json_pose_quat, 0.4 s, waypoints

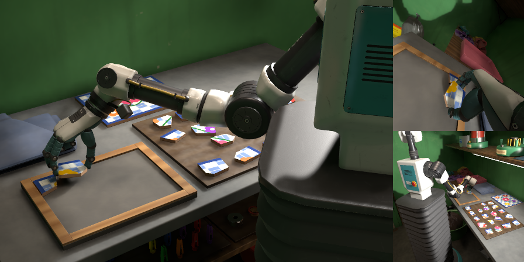R 604 -149 901, 12 10 -99, 76 63 15, 58, tips 15 10 124, 23 85 126, 6 81 125, -10 43 56, -22 42 51. Base. Camera 57 815 1599, 22 -84 -49, -97 -25 -1
{"arm": {"position": [0.604, -0.149, 0.901], "rotation": [0.032, 0.424, 0.903, 0.069], "gripper": 0.058, "thumb": [0.015, 0.010, 0.124], "index": [0.023, 0.085, 0.126], "middle": [0.006, 0.081, 0.125], "ring": [-0.010, 0.043, 0.056], "little": [-0.022, 0.042, 0.051]}, "base": [0.000, 0.000, 0.000]}

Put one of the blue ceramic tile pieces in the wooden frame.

{"arm": {"position": [0.603, -0.145, 0.893], "gripper": 0.043, "thumb": [0.016, 0.018, 0.125], "index": [0.023, 0.080, 0.126], "middle": [0.006, 0.079, 0.125], "ring": [-0.010, 0.043, 0.055], "little": [-0.021, 0.042, 0.051]}, "base": [0.000, 0.000, 0.001]}
